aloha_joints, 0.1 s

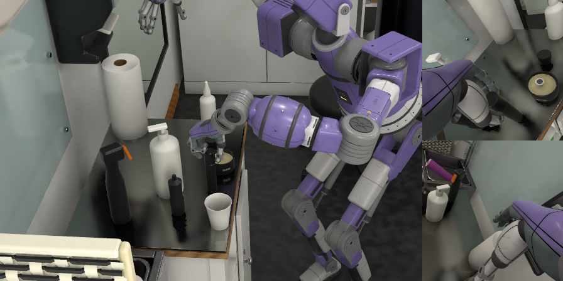R joints 28 127 40 101 115 -77 33, 462 -282 1206, 0 0 -100, 100 0 0, 96, tips 15 -12 123, 21 106 124, 4 106 125, -13 107 122. L joints 123 33 -77 91 98 -66 -13, 557 12 960, 0 0 -100, -34 94 0, 37, tips 15 -21 124, 24 -73 126, 6 -72 126, -10 -40 66. Torso joints 324. Camera 1399 1217 2092, -46 -66 -59, -79 61 -6
[2.144, 0.573, -1.351, 1.588, 1.702, -1.154, -0.221, 0.38, 0.015, -0.021, 0.124, 0.024, -0.073, 0.126, 0.006, -0.072, 0.126, -0.010, -0.040, 0.066, 0.489, 2.221, 0.697, 1.762, 2.008, -1.347, 0.578, 1.00, 0.015, -0.012, 0.123, 0.021, 0.106, 0.124, 0.004, 0.106, 0.125, -0.013, 0.107, 0.122, 0.324]

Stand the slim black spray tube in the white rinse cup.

[2.135, 0.574, -1.354, 1.594, 1.695, -1.146, -0.219, 0.30, 0.015, -0.025, 0.124, 0.024, -0.068, 0.126, 0.006, -0.066, 0.126, -0.010, -0.040, 0.066, 0.488, 2.221, 0.696, 1.762, 2.008, -1.347, 0.578, 1.00, 0.015, -0.012, 0.123, 0.021, 0.106, 0.124, 0.004, 0.106, 0.125, -0.013, 0.107, 0.122, 0.324]
